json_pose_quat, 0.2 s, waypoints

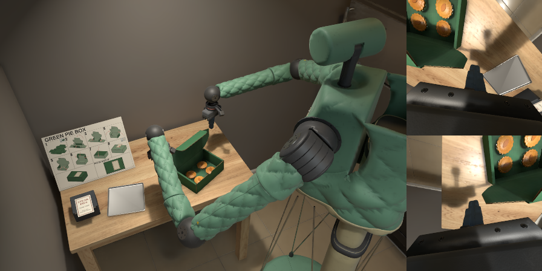R 725 -234 188, 1 7 -100, 15 99 7, 0. L 785 141 188, -1 -7 -100, 15 99 -7, 0. Base. Camera -87 1062 1466, 42 -62 -66, -85 -53 -3
{"right": {"position": [0.725, -0.234, 0.188], "rotation": [0.000, 0.077, 0.996, 0.037], "gripper": 0.000}, "left": {"position": [0.785, 0.141, 0.188], "rotation": [0.003, -0.077, -0.996, 0.036], "gripper": 0.000}, "base": [0.000, 0.000, 0.000]}

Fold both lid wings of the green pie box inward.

{"right": {"position": [0.725, -0.234, 0.187], "rotation": [0.000, 0.077, 0.996, 0.036]}, "left": {"position": [0.785, 0.142, 0.187]}}
